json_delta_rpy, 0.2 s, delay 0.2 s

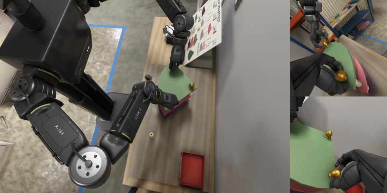R 506 -93 263, 0 0 -100, 99 10 0, 27, tips 13 21 104, 20 61 105, 5 61 105, -9 34 54, -18 33 49. L 506 122 261, 0 2 -100, 5 100 2, 34, tips 12 -16 104, 20 -63 105, 5 -63 105, -8 -33 55, -18 -33 49. Base. Camera 491 -308 941, -14 32 -94, 98 17 -8

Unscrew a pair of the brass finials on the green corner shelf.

{"right": {"position": {"x": -0.2, "y": -1.3, "z": 0.0}, "grip": 0.28, "index": {"index_x": 0.0, "index_y": -4.2, "index_z": 0.0}, "middle": {"middle_x": 0.0, "middle_y": -4.2, "middle_z": 0.0}}, "left": {"position": {"x": -0.1, "y": -2.1, "z": 0.6}, "rotation": {"roll": 0.0, "pitch": 0.0, "yaw": -0.3}, "grip": 0.28, "thumb": {"thumb_x": 0.0, "thumb_y": -2.3, "thumb_z": 0.0}, "index": {"index_x": 0.0, "index_y": 2.3, "index_z": 0.1}, "middle": {"middle_x": 0.0, "middle_y": 1.0, "middle_z": 0.0}}}
